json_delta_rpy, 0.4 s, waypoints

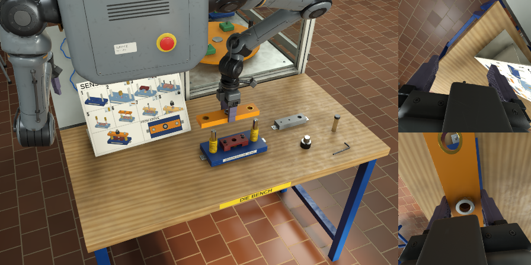R 221 -343 193, -1 1 -100, 100 7 -1, 56. L 380 300 294, 0 0 -100, 63 -77 0, 94. Base. Camera -938 119 1144, 73 -22 -64, -29 -96 0

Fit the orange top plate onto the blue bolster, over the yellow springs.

{"right": {"position": {"x": -1.3, "y": -31.3, "z": -25.9}, "rotation": {"roll": -0.5, "pitch": -0.1, "yaw": 1.6}, "grip": 0.49}, "left": {"position": {"x": 0.2, "y": 0.1, "z": -0.1}, "rotation": {"roll": 0.1, "pitch": 0.0, "yaw": 0.0}}}
